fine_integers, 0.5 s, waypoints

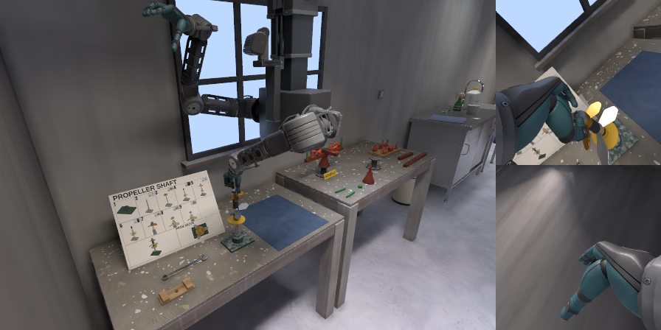R 566 4 935, 71 42 -57, 56 18 81, 96, tips 15 -12 123, 21 106 124, 4 106 125, -13 107 122. L 316 -27 279, 0 -1 -100, 19 98 -1, 12, tips 18 -27 106, 18 -66 108, 6 -43 74, -10 -40 66. Base. Camera 920 897 851, -55 -75 -37, -80 60 -3
56602,399,93533,13628,20679,11558,9600,1496,-1203,12306,2111,10566,12424,395,10634,12532,-1254,10669,12162,31634,-2656,27857,2995,31235,-166,1246,1756,-2734,10613,1751,-6640,10772,634,-4320,7387,-977,-4007,6604,0,0,0

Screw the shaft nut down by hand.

56596,381,93571,13630,20682,11554,9600,1492,-1200,12307,2112,10562,12425,393,10631,12533,-1256,10666,12164,31309,-2661,27883,247,31476,-256,1283,1764,-2743,10608,1800,-6584,10771,634,-4367,7317,-975,-4018,6554,4,-4,0
